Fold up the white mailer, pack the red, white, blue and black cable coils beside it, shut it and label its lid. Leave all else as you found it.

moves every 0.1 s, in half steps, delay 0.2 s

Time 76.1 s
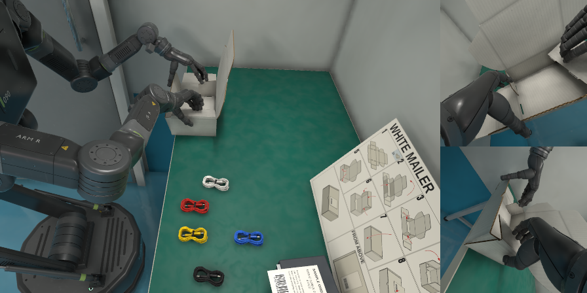C545 R486664449552585509511483598052t516514624i518585625m503577625r487572621l473575609e452612344 L478664499517597480401516496096t515522619i521395624m506377621r487393622l472396602e380659497

R497566483484498501500 L503510500500500506500
R499574482482500501500
R497582480480500503500 L506512500
R499590479476500504500 L506512500
R506502503500500503500 L507504501500500500500
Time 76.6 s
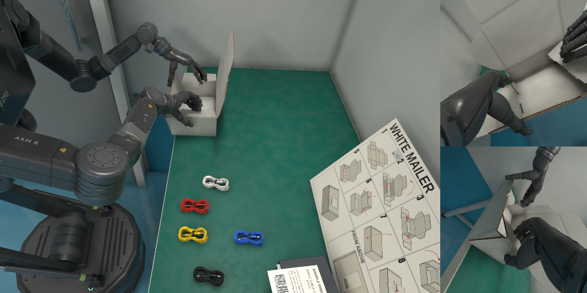C545 R486665448557581509507483598052t515518624i515588625m501581624r487572621l473575609e451614344 L477664499517597481401516496096t515520620i521395624m506379621r487393622l472396602e380659497

hold
hold
Rt499507500i503489500m501498501
R499508496t499508499
Ri502489499m500498500 L499498499
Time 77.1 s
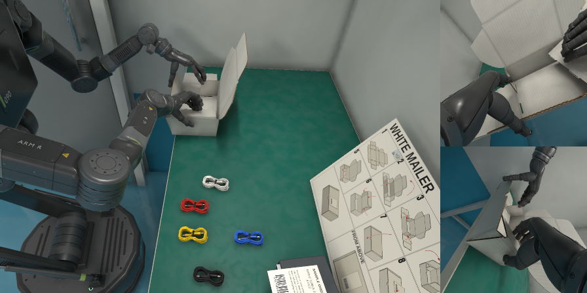C545 R486664449558581512507480598051t517515624i518585625m504578625r487572621l473575609e451616342 L478665499517597481401516496096t515521620i521395624m505387624r487393622l472396602e380660497

hold
R497530492490500501500
R496560482483500500500t499507499
R500498497500500500500i503489500 L500498497
hold
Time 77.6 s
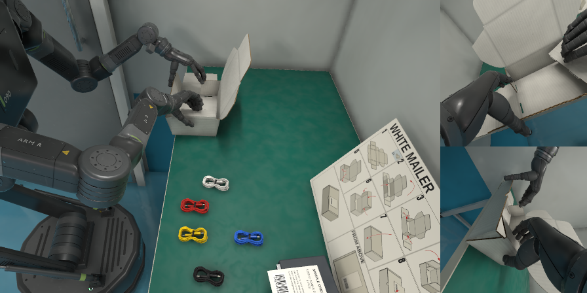C545 R486665449558581510507482598051t517515624i518585625m503577625r487572621l473575609e451615343 L478664499517597481401516496096t515520620i521395624m505387624r487393622l472396602e380659497

L504500499
Rt499508499i501492500
hold
R499502499
R497528492494500500500
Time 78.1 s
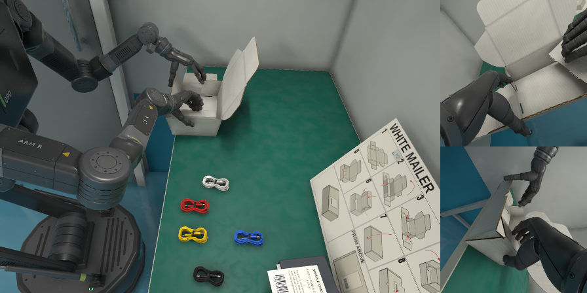C545 R487664449558580511507482598050t517515624i520583625m504576625r487572621l473575609e451616343 L478664499517597481401516496096t514520620i521395625m505388624r487393622l472396602e380659497

R494566483486500500500 L500500497
R494600475477500500500t499507500i502491500e492524514 L500502497
R494632466472502503500e490530518
R506502500500500500500 L507504501
R511498503 L511504503
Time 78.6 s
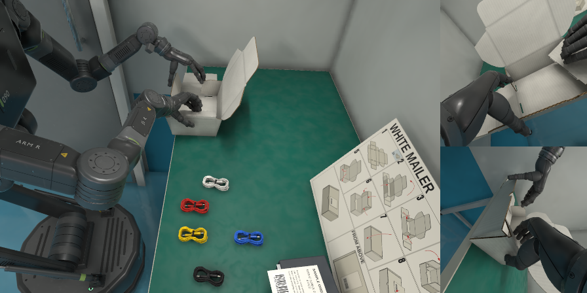C545 R486666449561578510505484599051t514518624i515587625m501580624r487572621l473575609e450617343 L477664499517597481401517496096t514520620i521395625m505388624r487393622l472396602e380659497

R511498508496500504500
Ri502489500
Rt500509499m501498500r500499500
hold
R497508494
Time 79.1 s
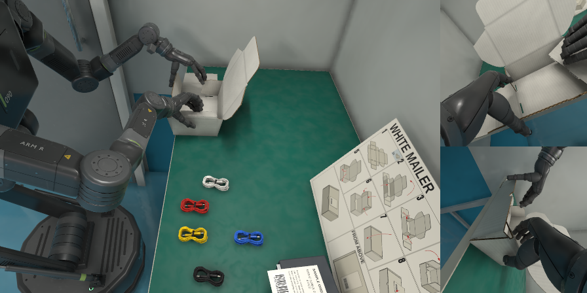C545 R487666449562577511505482598052t516514625i518586625m503578625r487573622l473575609e450618343 L479664499517597481401516496096t514520620i521395625m505388624r487393622l472396602e380660497

R499506496
R499504496
R499502496
Rt500509499m501498500
R496514490497496503500
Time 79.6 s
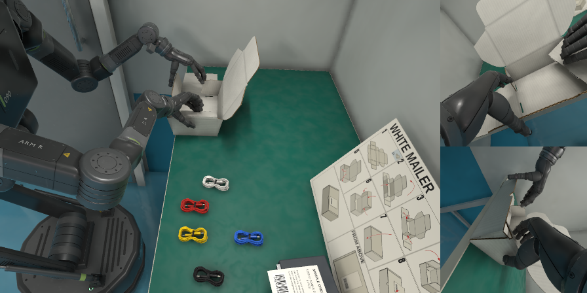C545 R487666449562578510505483598052t517515625i518586625m503578625r487572622l473575609e450617343 L478664499517597481401516496096t514520620i521395625m505388624r487393622l472396602e380659497

R493526482497494503500
R490538473496492504500
R487548470494492506500t499506499i503488499
R490554470493494507500
R490558473490496507500i504485500
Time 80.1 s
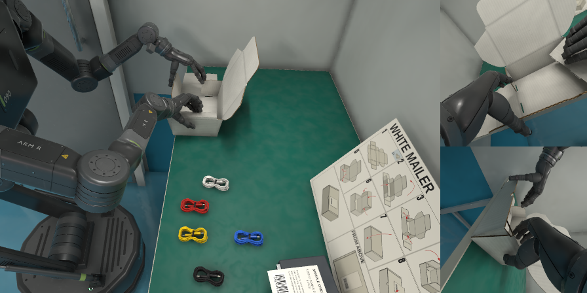C545 R487666448562578513501482598051t516517624i518587625m503580625r487572622l473575609e450617341 L478664499517597481401516496096t514520620i521395625m505388625r487393622l472396602e380659497

R490556476489496508500
R490554479m504491500
R492558480486500508500
R494560486482504507500
R494568486477506508500
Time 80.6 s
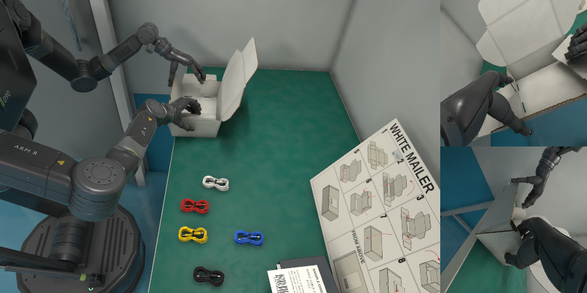C545 R486668445561577518497480598053t515521624i515592624m500586625r487573622l473575609e449618337 L478664499517597481401516496096t514520620i521395625m505388624r487393622l472396602e380659497

R494578486476506510500
R496588484473508510500
R506502500501500501500
Rr501499500
Rr501499500
